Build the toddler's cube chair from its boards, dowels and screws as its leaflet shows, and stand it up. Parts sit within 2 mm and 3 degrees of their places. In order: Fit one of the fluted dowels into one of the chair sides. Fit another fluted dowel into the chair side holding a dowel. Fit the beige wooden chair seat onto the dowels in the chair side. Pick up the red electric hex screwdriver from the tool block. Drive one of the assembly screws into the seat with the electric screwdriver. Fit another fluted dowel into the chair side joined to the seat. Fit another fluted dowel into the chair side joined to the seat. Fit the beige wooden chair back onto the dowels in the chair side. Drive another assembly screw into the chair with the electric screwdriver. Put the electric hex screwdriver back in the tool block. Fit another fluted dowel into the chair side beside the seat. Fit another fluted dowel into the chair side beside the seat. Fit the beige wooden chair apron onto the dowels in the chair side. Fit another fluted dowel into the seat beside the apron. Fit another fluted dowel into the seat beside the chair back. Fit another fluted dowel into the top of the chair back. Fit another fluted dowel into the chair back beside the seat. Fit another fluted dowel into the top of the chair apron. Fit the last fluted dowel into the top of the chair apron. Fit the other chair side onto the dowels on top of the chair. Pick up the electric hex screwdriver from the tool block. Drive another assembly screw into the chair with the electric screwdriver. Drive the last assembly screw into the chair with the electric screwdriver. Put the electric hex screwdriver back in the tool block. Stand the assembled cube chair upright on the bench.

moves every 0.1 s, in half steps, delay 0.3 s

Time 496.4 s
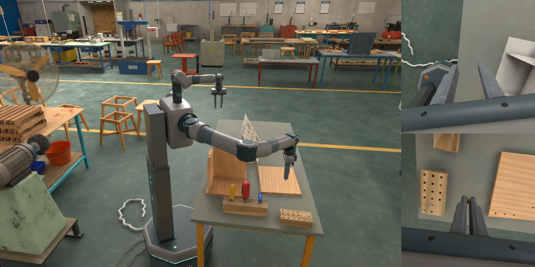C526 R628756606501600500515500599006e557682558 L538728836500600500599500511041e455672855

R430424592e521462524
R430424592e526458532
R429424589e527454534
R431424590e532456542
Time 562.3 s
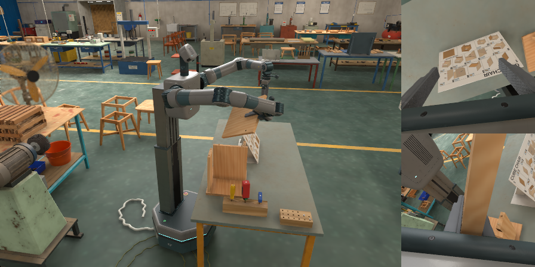C526 R573684671450544574576564513018e527626610 L627693781500600500460500408128e581633854

R428568474522556558500e387596414
R429568472522556558500e376598422 Le506500492
R430568470522554558500e374594435
R432570469521554556500e375578446
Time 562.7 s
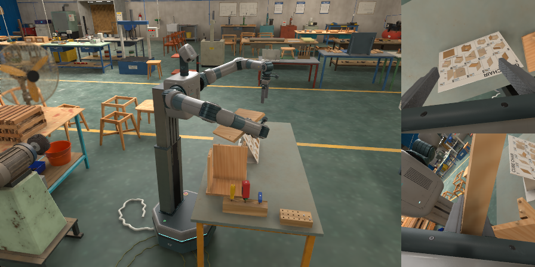C526 R562696667469522592553585498018e510641591 L627693781500600500460500408128e581633854

R436570471520552553500e375570458
R441570474520546549500e387572471
R456568481516532535500
R470566489511520522500
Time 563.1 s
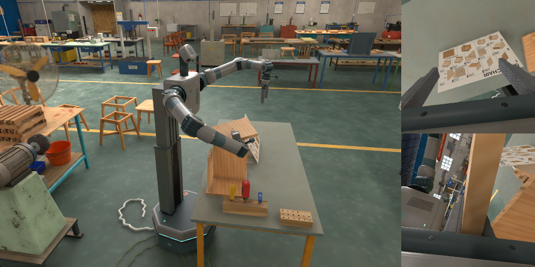C526 R551709662498507600521597494018e487655578 L627693781500600500460500408128e581634854

R486556497
R494544503
R498524504
hold
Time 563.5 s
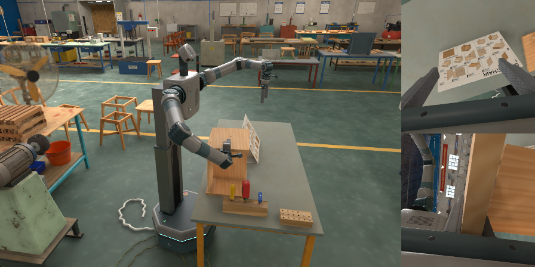C526 R544722658517502599501600497018e471664574 L626692781500600500460500408128e581633853

R495496502
hold
R495492502507500499500
R497492501510500498500
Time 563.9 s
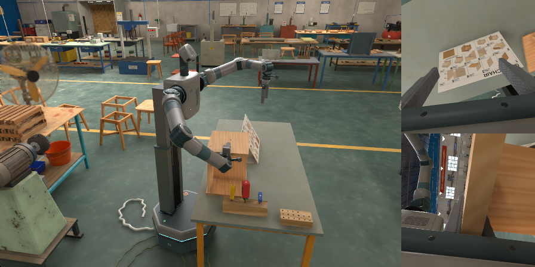C526 R545727658517503598500600497018e472668575 L627693781500600500460500408128e581633853

hold
hold
hold
R498498504507500499500
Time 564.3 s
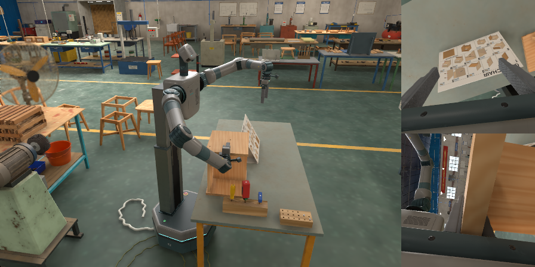C526 R544727658517501598500600499018e472668575 L627692781500600500460500408128e581633853

R498504504510500498500
R500512504
R500514504509500500500
R498516504
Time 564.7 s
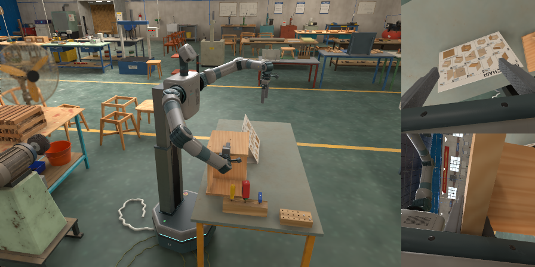C526 R544728658517500598500600500018e472669575 L627693781500600500460500408128e581633853

R498516504503500499500
R496518503498500499500
R497516501496500500500
R497514501496500500500
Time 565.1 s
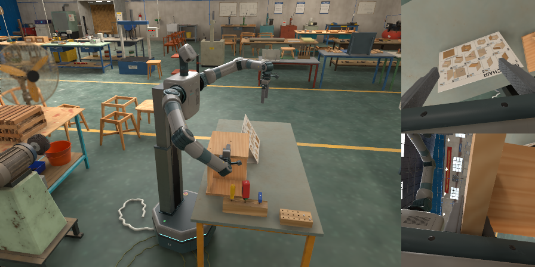C526 R545731659517498598500600502018e474672576 L627693781500600500460500408128e581633853

R497518501495500502500
R497520501
R497518501493500501500
R497518501
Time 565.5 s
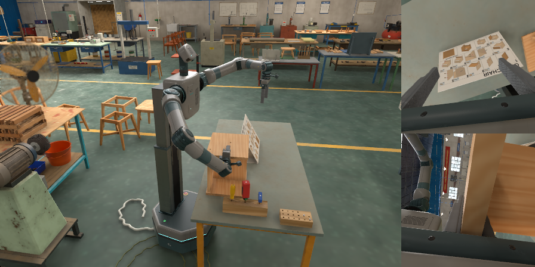C526 R545733659517500598500600500018e475673577 L626692781500600500460500408128e581633853

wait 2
R497512501497500501500
R497506501500500500500
R497498501504500500500
R497496501503500499524
hold
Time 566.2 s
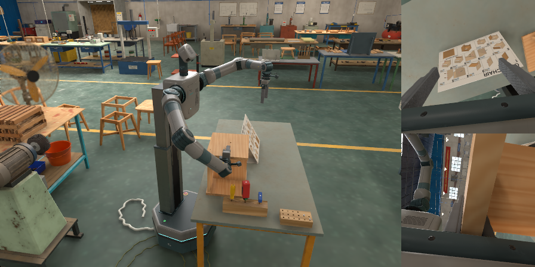C526 R545733659517499598500600501018e475674577 L626693781500600500460500408128e581633853

R497496501
hold
R496498500
R496500491
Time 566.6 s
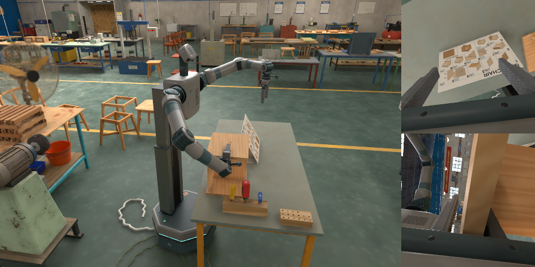C526 R545733659517498598500600502042e475674577 L627693781500600500460500408128e581633853

R492500476
R488500449
R484500422
R480500400
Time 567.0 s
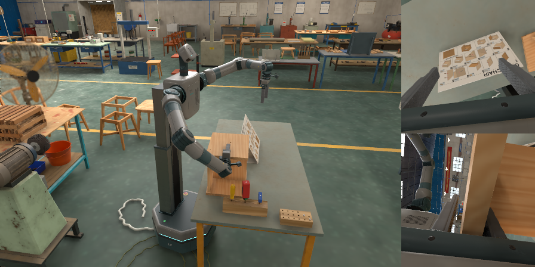C526 R545733658517498598500600502042e474674577 L626692781500600500460500408128e581633853

R478502385
R477502380e500500500
R478498378
R478482382
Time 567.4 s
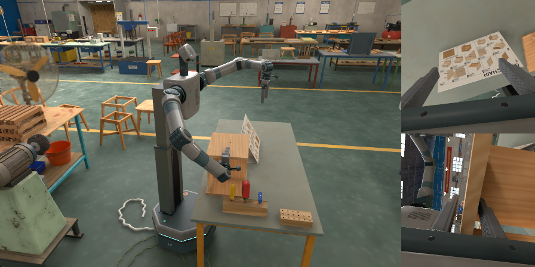C526 R542733645517498598500600502042e471673576 L627692781500600500460500408128e581633853

R480462395
R486446432
R492442471
R498456508
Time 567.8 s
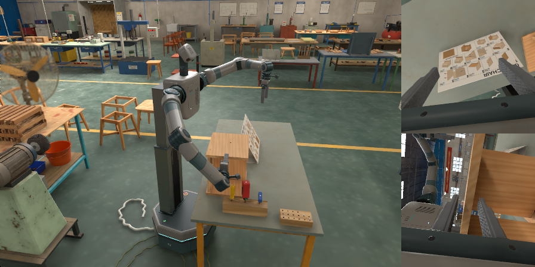C526 R539732624518498598500600502042e470673576 L627693781500600500460500408128e581633853

R501476523
R502492522
hold
R500498504
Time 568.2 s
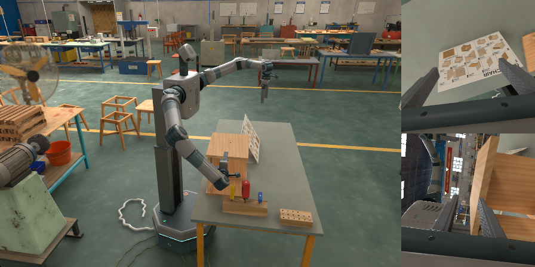C526 R537724618517498598500600502042e466668574 L626692781500600500460500408128e581633853

hold
hold
hold
hold
hold
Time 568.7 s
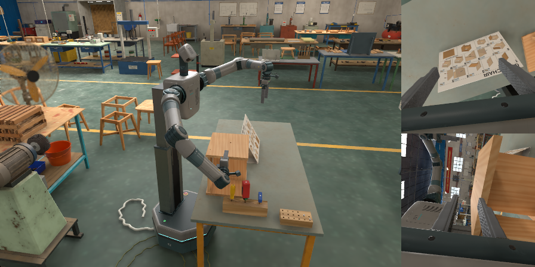C526 R538724621517498598500600502042e466668574 L627692781500600500460500408128e581633853

R501500503
hold
hold
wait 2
B494505492
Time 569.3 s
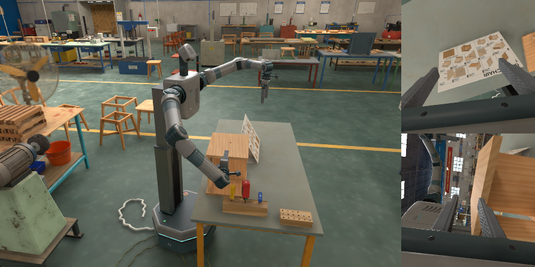C526 R538724621517498598500600502042e466668574 L627692781500600500460500408128e581633853

B483513478
B471524462
B463531451
B458536445
B458536445
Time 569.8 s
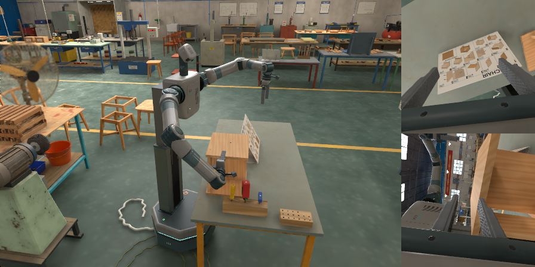C526 R532725621521498598500600503042e460668577 L626693777499600500456500410128e582633853

B463532451
B472524462
B483514477
hold
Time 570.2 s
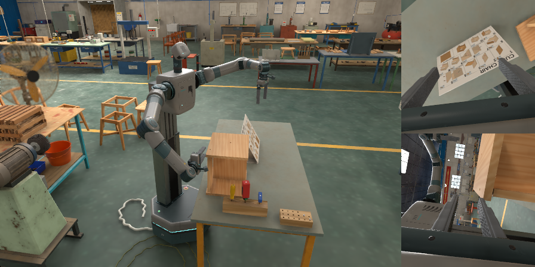C526 R501723634537498593501600502042e425668599 L619692774500600500443500418128e589633853

R498502495
hold
hold
hold
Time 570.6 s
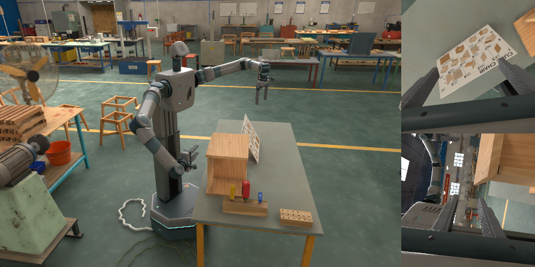C526 R493724638542498591501600502042e411668611 L619693771500600500438500422128e593633851

hold
hold
hold
hold
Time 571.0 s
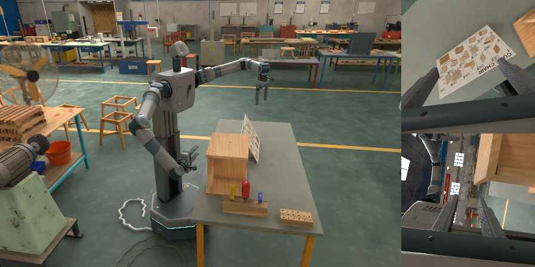C526 R492724638542498591501600502042e411668611 L618692771500600500438500422128e593633852

hold
hold
hold
R500496504495496497460
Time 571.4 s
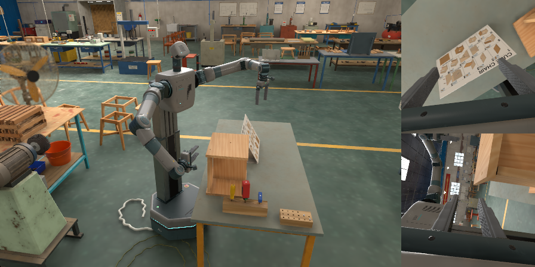C526 R493724638542498591501600502042e411668611 L618693771500600500438500422128e593633852

R503494506487490495460
R508490511476482490476
R511486514463472485500
R512484520451464481500
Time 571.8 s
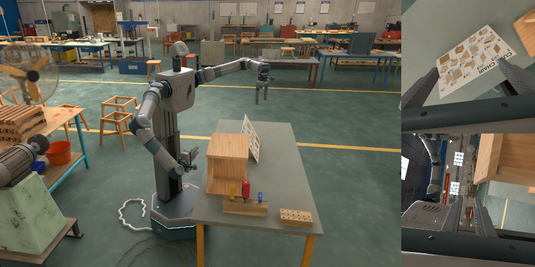C526 R493724638541499591501600501008e411668611 L618692771500600500438500422128e593633852

R515482519444458478500
R515480519442456477500
R517480515440454476500
R518480514440454478500
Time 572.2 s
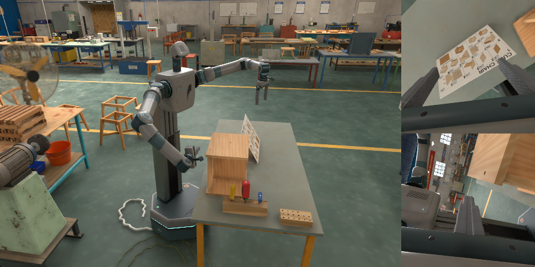C526 R495722640526517595512597480000e415662610 L618692771500600500438500422128e593633852

R520484510440456478500
R520488510440456476500
R520496508440456476500e539428507
R523504507440454476500
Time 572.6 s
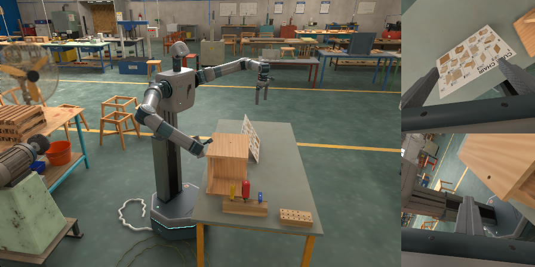C526 R498719643505547588533582454000e421651609 L618692771500600500438500422128e593633852

R524512506440454478500
R525518504440456478500
R526518502440456476500
R527518500442456477500
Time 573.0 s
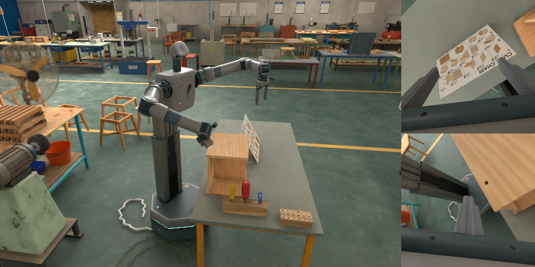C526 R502719644493575566557557441000e426638610 L618692771500600500438500422128e593633852

R529516501442456477500e541468512
R529514501444458478500e537476510
R529510501450462479500
R521508499461470484500
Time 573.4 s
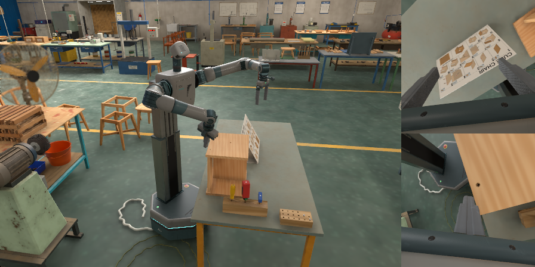C526 R507723644491594533579527444000e432629612 L618693771500600500438500422128e593633852

R513504500474480489500
R504502500486488493500
hold
hold
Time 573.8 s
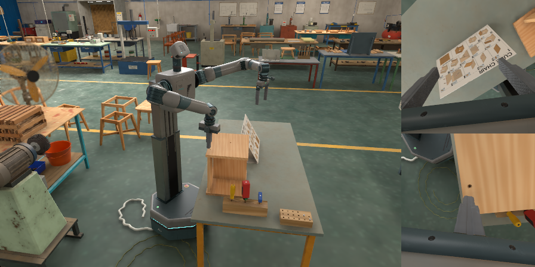C526 R512725644498600504591504458000e438624614 L618693771500600500438500422128e593633852

hold
hold
hold
R497512501499502502500
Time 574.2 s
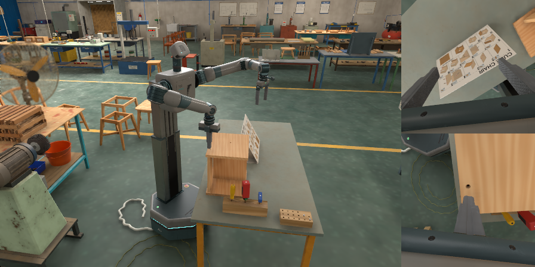C526 R512725644500600500592500462000e439623614 L618693771500600500438500422128e593633852

R498524499
R496538498
R496544498e508536493
R496546500e507552490
R496546500
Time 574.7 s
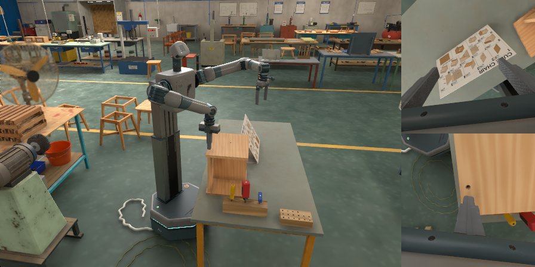C526 R512727644500600500592500461000e440624614 L618693771500600500438500422128e593633852

R496550500
R496564498
R496572500
R503502495500500500510
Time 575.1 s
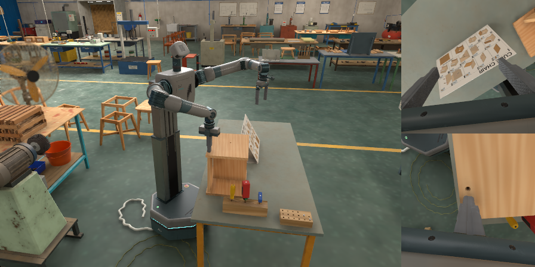C526 R512732644500600500592500461000e441630613 L618692771500600500438500422128e593633852

R503504495500500500505
hold
hold
hold
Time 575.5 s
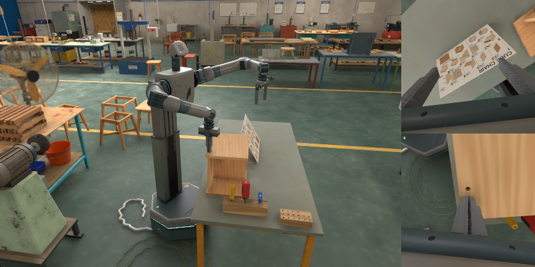C526 R512732644501600500592499461007e440632613 L618693772500600500438500422128e593633851

hold
R495502502
R496500500
R496498500
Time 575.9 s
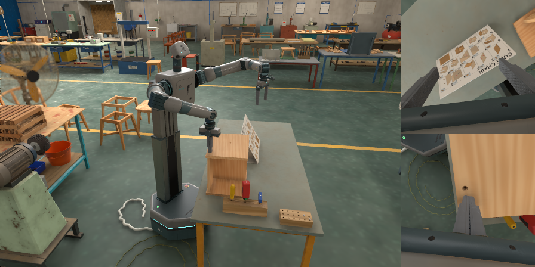C526 R513732643502600500592498461000e440631613 L618692771500600500438500421128e593633852

R496494500
R493484501501500503500
R497472505
R517466520501500503500e530474511
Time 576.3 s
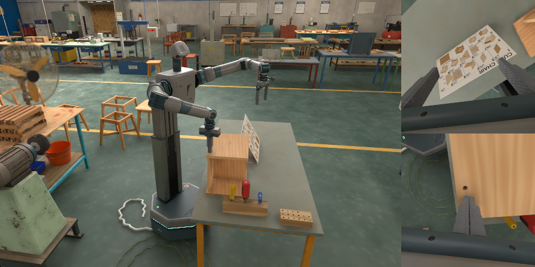C526 R513732643501600500592499461000e440631613 L619693771500600500438500422128e593633852

R545466539
R573478558
R594488571
R604498577
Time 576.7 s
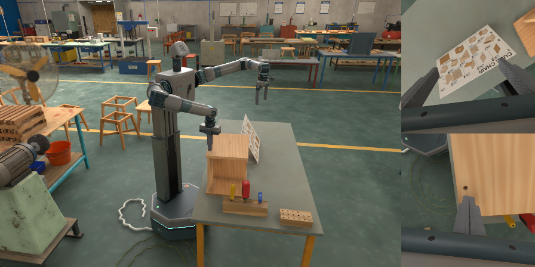C526 R514728645500600500592500461000e441629613 L618692771500600500438500422128e593633852

R608498579500500500500
R608500579e623508557
R606498578e618506563
R606500578
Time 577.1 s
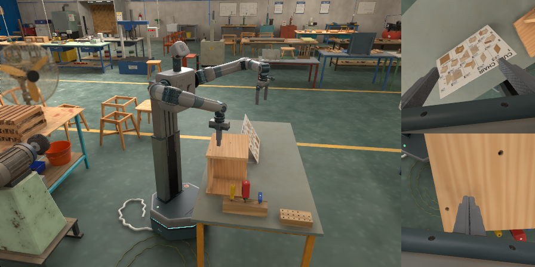C526 R531726657499600500592501461000e458627619 L619693771500600500438500422128e593633852

R607498576
R607498576
R607500576
R606498578
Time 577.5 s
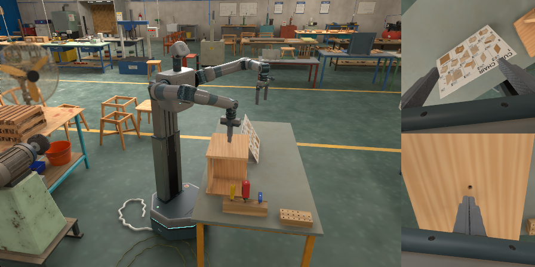C526 R550726670499600500592501461000e479628629 L618693771500600500438500422128e593633852

R603502576
R590508565
R570516552
R541528530
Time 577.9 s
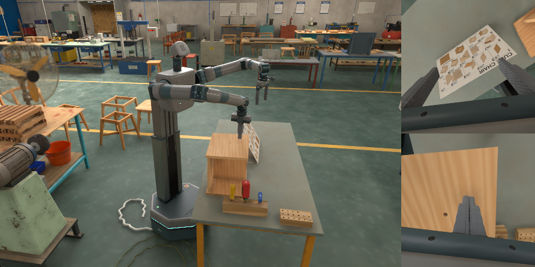C526 R569727683498600500592502461000e496631642 L619693771500600500438500422128e593633852

R516538513
R502544501
R496544498
R495554497
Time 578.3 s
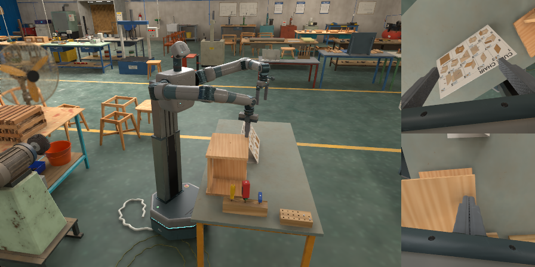C526 R581730691499600500592501461000e507636654 L619693771500600500438500422128e593633852

R495566497
R495576497
R495580497
R505504496500500500500
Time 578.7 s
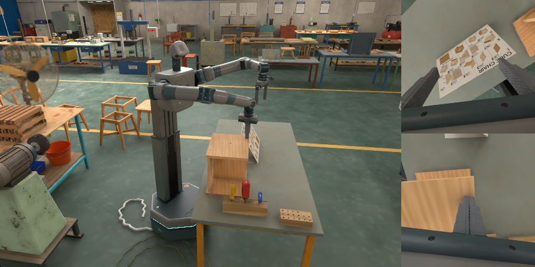C526 R581732691501600500592499461000e508639655 L617692771500600500438500422128e593633852

hold
hold
hold
hold
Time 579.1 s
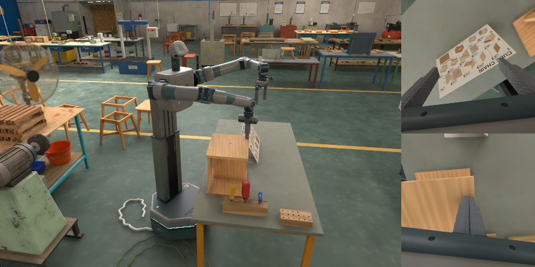C526 R581733691500600499592500461000e509640656 L618693771500600500438500422128e593633851

R491502500
R491498500
R488488501
R486476502
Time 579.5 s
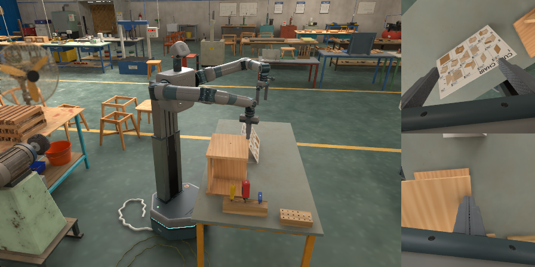C526 R583733691500600499592499461000e509639656 L619693771500600500438500422128e593633852

R486464502
R487464502
R490476502
R493488501502500501500
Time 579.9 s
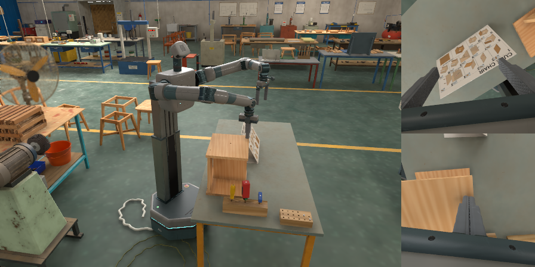C526 R581731691501600499592499461000e508638655 L619693771500600500438500422128e593633852

hold
hold
hold
L496498500
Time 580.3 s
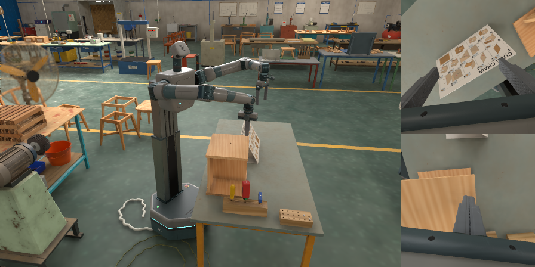C526 R580727691500600500592499461000e507635654 L618692771500600500438500422128e592633852

hold
hold
R494498499
hold
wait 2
